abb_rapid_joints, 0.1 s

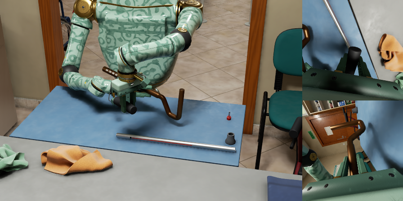R joints 37 15 -46 98 -96 63 6, 412 106 912, -14 99 -10, 2 -9 -100, 24. L joints 98 3 -78 42 -139 119 46, 636 69 956, -3 -2 -100, 75 -66 -1, 30. Torso joints 269. Base. Camera 2078 418 1780, -87 -16 -47, -17 98 -1
T_ROB_R: MoveAbsJ [36.9,14.8,-45.6,97.6,-96.2,62.8,5.8], vmax, fine, tool0;
T_ROB_R: g_MoveTo 24.2;
T_ROB_L: MoveAbsJ [97.8,2.9,-77.9,41.9,-139.1,119.2,46.5], vmax, fine, tool0;
T_ROB_L: g_MoveTo 29.8;
Set_torso [269.3];
Set_base [0.0,0.0,0.0];

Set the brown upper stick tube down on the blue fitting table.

T_ROB_R: MoveAbsJ [36.4,16.0,-44.8,97.5,-94.9,63.5,4.1], vmax, fine, tool0;
T_ROB_R: g_MoveTo 0.2;
T_ROB_L: MoveAbsJ [98.9,2.8,-78.1,41.8,-138.9,120.3,46.0], vmax, fine, tool0;
T_ROB_L: g_MoveTo 20.1;
Set_base [0.0,0.1,0.0];
